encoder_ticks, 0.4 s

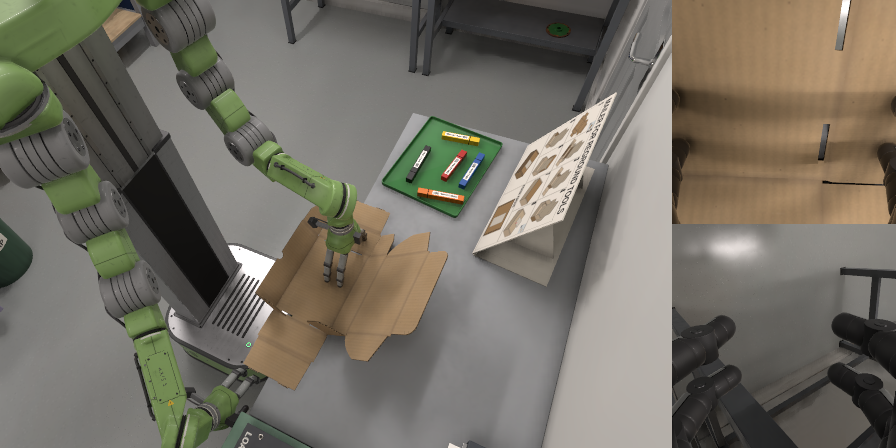R joints 41 6 24 44 162 124 8, 390 -329 729, -2 58 -81, 8 81 58, 59, tips 18 -37 147, 18 38 146, -18 38 146, -18 -38 146. L joints -18 1 28 72 44 -124 -29, 486 68 815, 1 0 -100, 0 100 0, 126, tips 18 74 147, 18 -74 147, -18 -74 147, -18 74 146. Torso joints 757. Base. Camera 816 -459 1900, -31 47 -83, 90 44 -9
2519,2121,2320,2553,3896,3458,2142,59,18,-37,147,18,38,146,-18,38,146,-18,-38,146,1849,2064,2362,2862,2545,632,1717,126,18,74,147,18,-74,147,-18,-74,147,-18,74,146,757,0,0,2048

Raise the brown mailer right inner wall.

2495,2028,2416,2647,3846,3552,2140,59,18,-38,147,18,38,146,-18,38,146,-18,-38,147,1849,2065,2345,2859,2527,659,1696,117,17,66,150,18,-63,150,-18,-70,148,-18,70,148,756,0,0,2048
